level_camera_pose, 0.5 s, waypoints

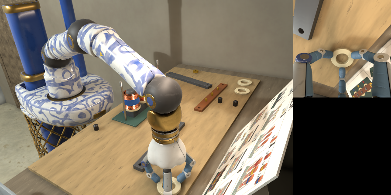R 13 478 445, 0 100 0, 82 0 -57, 49, tips 0 -33 137, 28 16 135, -28 16 135. Base. Camera 498, -4 46 89, 100 9 0
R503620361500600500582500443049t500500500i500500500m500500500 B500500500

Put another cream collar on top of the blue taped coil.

R503605366500600500582500443034t500505496i493495496m507496496
